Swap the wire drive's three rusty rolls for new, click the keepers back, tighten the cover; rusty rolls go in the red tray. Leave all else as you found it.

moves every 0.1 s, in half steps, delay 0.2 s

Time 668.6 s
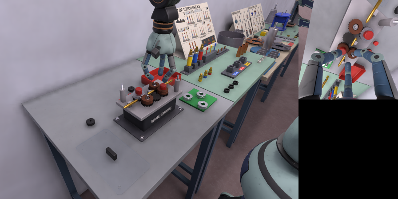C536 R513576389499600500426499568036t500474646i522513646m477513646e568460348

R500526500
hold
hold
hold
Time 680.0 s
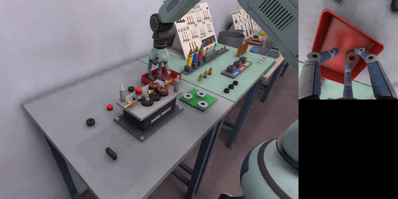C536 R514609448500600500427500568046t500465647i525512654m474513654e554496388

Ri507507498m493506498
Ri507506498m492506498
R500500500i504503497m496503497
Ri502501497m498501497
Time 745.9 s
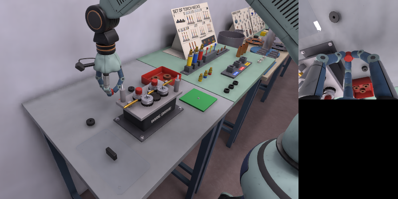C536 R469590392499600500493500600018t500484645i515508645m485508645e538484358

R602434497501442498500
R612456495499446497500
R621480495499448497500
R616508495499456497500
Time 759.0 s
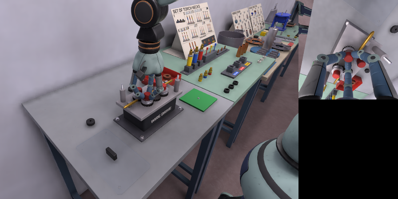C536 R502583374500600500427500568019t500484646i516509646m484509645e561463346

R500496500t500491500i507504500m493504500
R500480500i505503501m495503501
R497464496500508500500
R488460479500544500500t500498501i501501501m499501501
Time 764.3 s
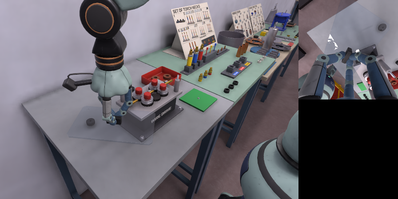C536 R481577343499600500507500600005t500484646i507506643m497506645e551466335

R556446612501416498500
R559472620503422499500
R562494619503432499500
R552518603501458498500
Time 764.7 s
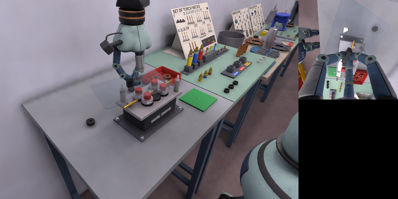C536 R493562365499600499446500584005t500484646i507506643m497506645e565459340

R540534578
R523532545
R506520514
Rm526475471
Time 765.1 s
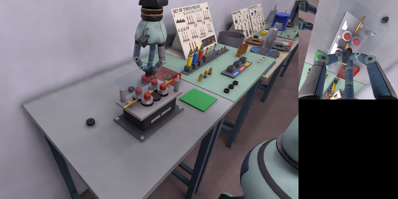C536 R504567385500600499427501568005t500484646i507506643m497506645e568460345

R500502500
hold
hold
hold
R500502500500506500500
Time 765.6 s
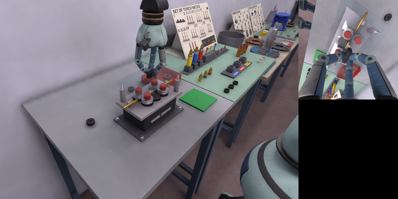C536 R504568386500600500427500568005t500484646i507506643m497506645e567460346

R502504501500512500500
R502506501500510500500t501530479m525474472
R500508500
R500510500
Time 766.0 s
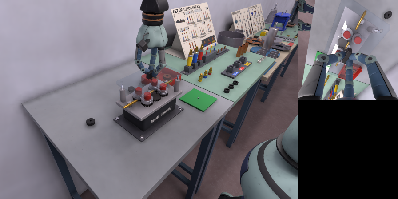C536 R504569386500600500430500572005t500484646i507506643m497506645e567460347

R500510500
R500510500
R500510500
R500510500
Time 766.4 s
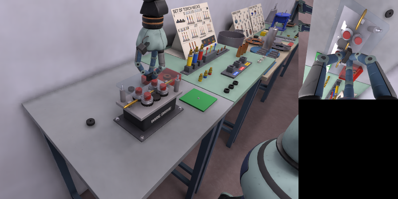C536 R504571386500600500431500572005t500484646i507506643m497506645e566461347

R500510500
R500510500
R500508500
R500504500t501530479m524473472
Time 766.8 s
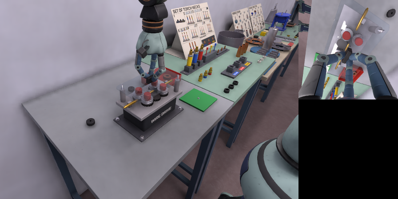C536 R504574386500600500431500572005t500484646i507506643m497506645e565461348

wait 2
Rt501524486i479486483m522480480
Rt500509496i492495495m507492495
R500500500t500499500i501500500m499500500
Rt500497500i502501500m497501500
Rt500496500i504502500m496502500
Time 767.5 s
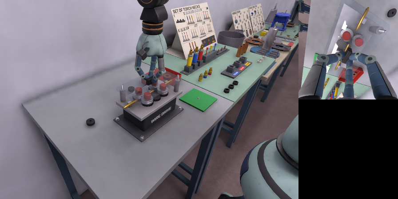C536 R504575386500600500431500572006t500484646i507506643m497506645e565462348

R501498498t500486500i512506502m479509500
R501482498t500486500i514507503m476510500
R496462498500494500500t500494500m483506500
R469452491500460500500t500501500i507503501m494502501
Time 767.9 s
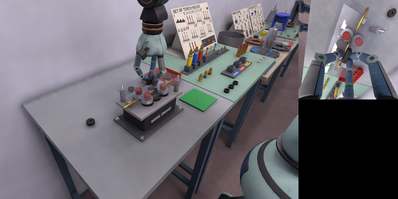C536 R504575386500600500431500572019t500477646i513509644m490510646e565462348

R435452479500426500500m500499501
R401468469500414500500
R378486462500408500500
R375512461500408500500
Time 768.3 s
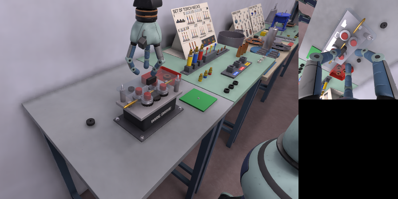C536 R497565384500600500413500550043t500471646i524514646m474515646e564461346

R378536462499410502500
R388566465499408502500
R406590469501410503500
R428612478501416503500
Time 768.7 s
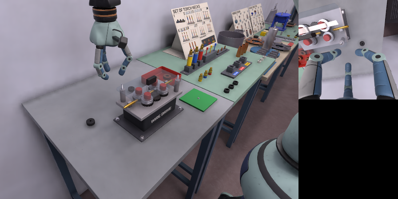C536 R470567376501600500402501482042t500471646i525514646m475515647e546472348

R452622485501430503500
R470620492499458502500
R486604497499486502500
R496562500
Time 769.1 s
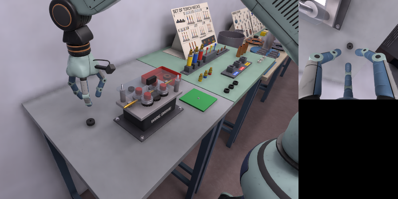C536 R454590371501600500431501428042t500471646i525514646m475515647e529489349

R502522501
R502502501
hold
hold
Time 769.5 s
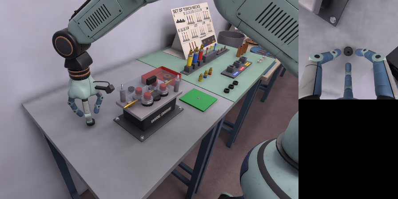C536 R452604370501600500436500423042t500471646i525514646m475515647e524497350

R500518500
R503534499
R502534501
R500526500
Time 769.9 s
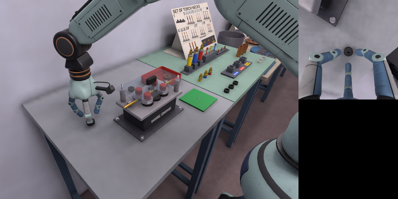C536 R452605370500600500435500424042t500471646i525514646m475515647e524497350

R500514500
hold
R500500500
hold
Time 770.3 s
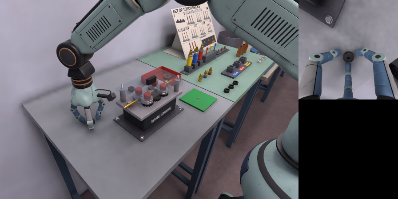C536 R452611370500600500435500424042t500471646i525514646m475515647e522500351

Rt500505500i497498500m504497500
hold
Rt500505500i497498500m505498500
Rt500505500i497498500m505498500
Rt500505500i497498500m505498500
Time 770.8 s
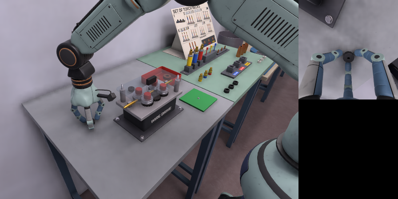C536 R452611370500600500435500424035t500475646i523513646m478512647e522500351

Rt500505500i497498500m504497500
Rt500505500i496498500m505497500
Rt500501499i498499499m503498498
Rt500505497i493496497m508495496
Rt500509495i488493494m513492493
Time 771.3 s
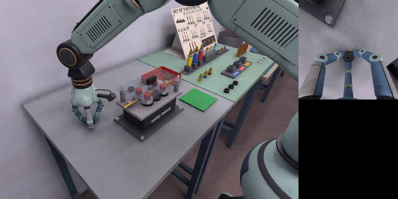C536 R452611370500600500435500424026t500480647i520511647m482511647e522500351

Rt500511495i487493494m514492493
R500496500m513492493
R500480500
R500460500
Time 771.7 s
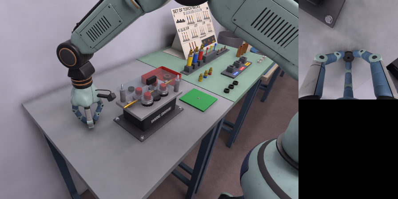C536 R452611370500600500435500424024t500481646i519511646m484510646e522500351

R503438499
R506422501500498500500
R511410501500490500500
R518406504500476500500
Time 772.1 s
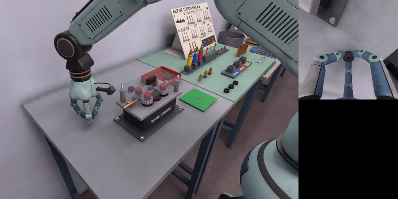C536 R452603370500600500435500424024t500481646i519511646m484510646e525496350

R528408507500440500500
R539412508500404500500
R555422511501388498500
R566432515503386499500
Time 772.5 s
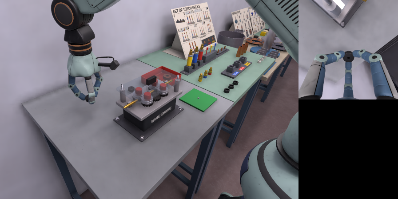C536 R456583371499600500455500411024t500481646i519511646m484510646e533484348

R579454516501386498500
R583476516501388498500
R568498516500400500500
R546512511501420498500
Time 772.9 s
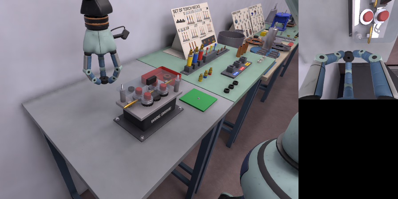C536 R470569374499600500537500407024t500481646i519511646m484510646e546472347

R522518504501456498500
R506514501i488492494m512491494
R500508500
hold
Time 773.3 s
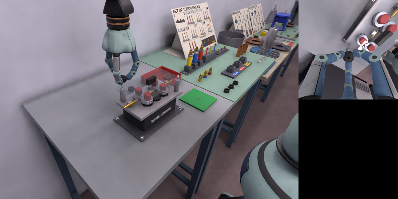C536 R481570376500600500582500443024t500481646i519511646m484510646e553467347

hold
hold
R498502499
R497504501
R497506501
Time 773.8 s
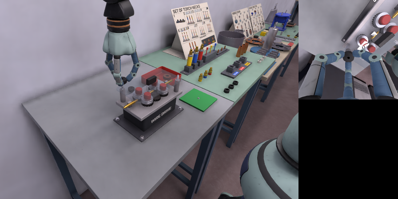C536 R481571376500600500582500443024t500481646i519510646m484510646e553467347

R500508500
R501510498
R500512500
R500512500
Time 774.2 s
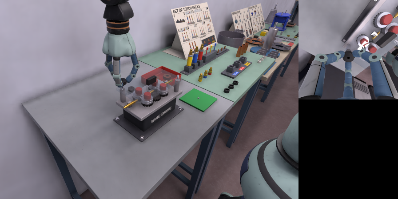C536 R481573376500600500582500443024t500481646i519510646m484510646e552468347

R500510500
hold
hold
R499502502500546500500
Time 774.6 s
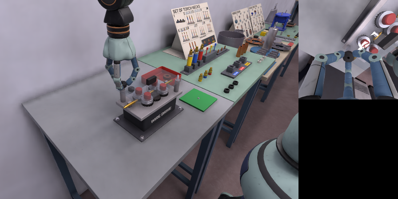C536 R481575376500600500582500443024t500481646i519510646m484510646e552468347

R499502502500592500500
R502502501500606500500i488493494m511490493
R502502501500610500500
R502502501498610499500
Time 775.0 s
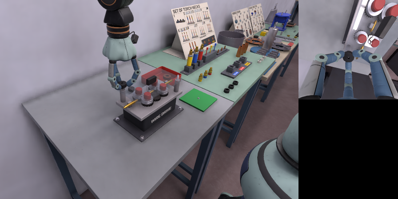C536 R481575376500600500550500413024t500481646i519510646m484510646e551468347

R502502501497608501500
R502502501500610500500
R502502501500610500500
R500502500498610499500
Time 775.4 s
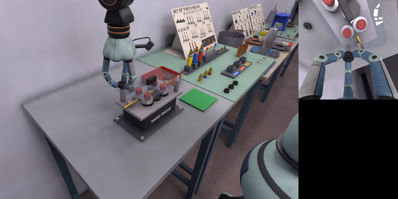C536 R481575376499600500469500405024t500481646i518510645m483510646e552468348

R502502501498612499500
R502502501500610500500
R501500498500610500500
R501500498499608502500
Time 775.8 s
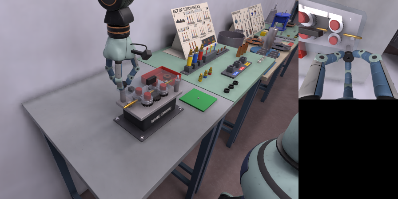C536 R481575376500600500408500460024t500481646i518510645m483510646e551469348

R500502500499610502500
R501502498497612501500
R501500498498608499500
R500500500500610500500
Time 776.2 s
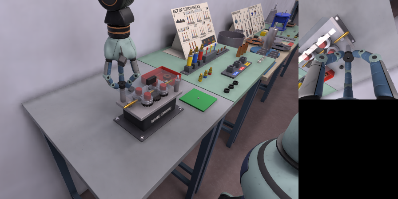C536 R481575376500600500409499541024t500481646i518510645m483510646e552468347

R501500498500610500500
R501500498499610502500
R500502500499608502500
R498500499500610500500
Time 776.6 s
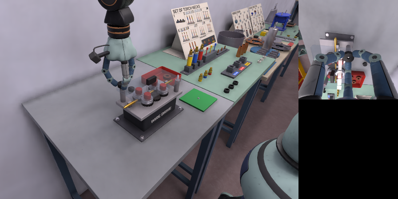C536 R481575376500600500469500595024t500481646i518510645m483510646e552468347

R498500499498612499500
R498500499499610502500
R500500500499610502500
R498500499500608500500
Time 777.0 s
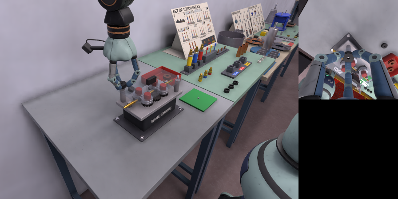C536 R481575376500600500550500586024t500481646i518510645m483510646e551469348

R498500499500610500500
R500500500500610500500
R499500502498602499500i489492495
R499500502500566500500
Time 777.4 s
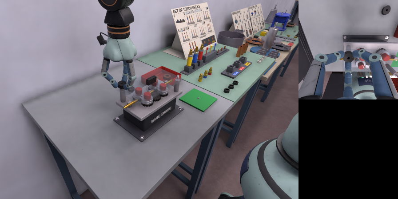C536 R481575376500600500598500521024t500481646i518510645m483510646e552468347

hold
R500500500
hold
Rt500508497i492494496m509493496
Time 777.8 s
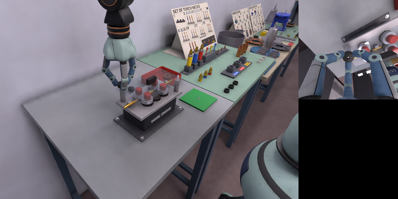C536 R481575376500600501598500482024t500481646i518510646m483510646e552468347

R500498500500496500500t500503499i497498499m503497499
R499496502500484500500t500499500i501501500m499501500
R499498502500444500500t500497500i503501500m498502500
R500498500500404500500t500496500i503501500m497502500
R500500500500386500500
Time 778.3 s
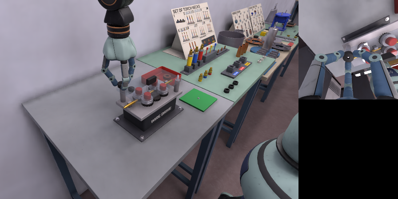C536 R481575376500600501600500493027t500479647i519511646m481510647e552468347

R500500500500384500500
R500500500500384500500t500499500m498501500
R500500500500380500500t500499500i500501500
R500500500502382501500t500499500
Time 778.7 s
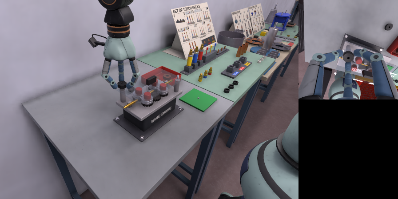C536 R481575376500600500571500571033t500476647i522512646m479512647e552468347

R500500500502382501500t500499500i501501500
R500500500501382498500
R500500500501384498500
R500500500500384500500
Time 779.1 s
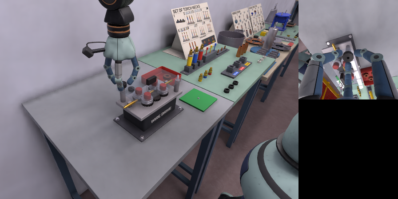C536 R481574376499600500488500599035t500475647i522513646m478513647e552468347

R500500500500382500500
R502500501500384500500
R500500500502384501500
R500500500502384501500
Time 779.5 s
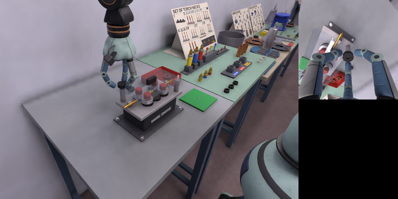C536 R481575376500600500415500552036t500474647i523513646m478513647e552468347

R500500500501382498500
R500500500501384498500
R500500500500382500500
R500500500500382500500
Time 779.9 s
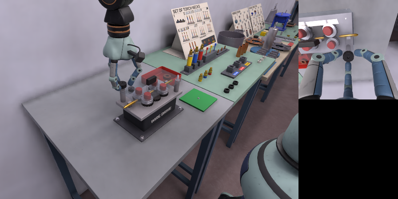C536 R481575376500600500405500467036t500474647i523513646m478513647e552468347

R500500500502382501500
R500500500502384501500
R500500500500382500500
R500500500500382500500
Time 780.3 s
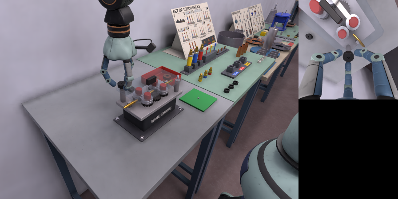C536 R481575376499600500466500406036t500474647i523513646m478513647e552468347

R500500500502382501500
R501500498502382501500
R501500498503390499500
R500500500500432500500
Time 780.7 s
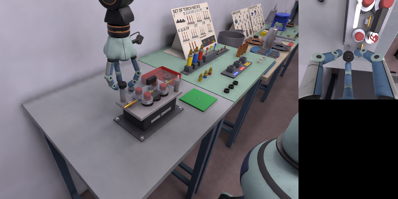C536 R481575376499600500553500415036t500474647i523513646m478513647e552468348

R499500502500478500500
hold
hold
R501500498500502500500t500505500i496498500m505497500
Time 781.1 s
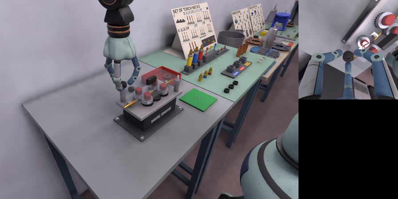C536 R481575376500600500583500444036t500474647i523513646m478513647e552468347

hold
R500500500500506500500t500505500m505497500
R500500500500516500500t500500499i496498501m505497500
R500500500500556500500t500499500m501500500
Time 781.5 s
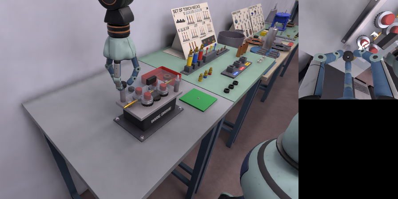C536 R481575376500600500582500443028t500478647i520511646m481510647e552468347

R500500500500596500500t500501500i499500500m502499499
R500502500497612501500t500506499i494497497m507495497
R500502500497618501500t500510496i490494494m512492494
R499500502500618500500t500512495i487493493m514489492
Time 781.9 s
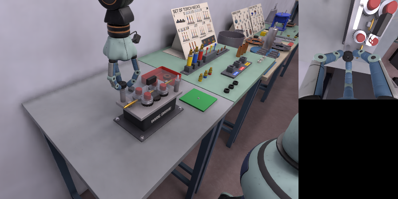C536 R481575376500600500543500410026t500478647i518510647m483512647e552468347

R500500500500618500500m514489492
R500500500498618499500
R502500501498618499500
R502500501498618499500i489493494
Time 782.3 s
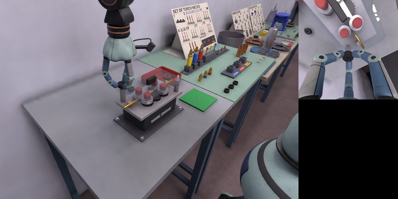C536 R481575376499600500457500410023t500480646i516510646m485511647e552468347

R502500501500618500500
R502500501500618500500
R501500498497616501500
R501500498497620501500
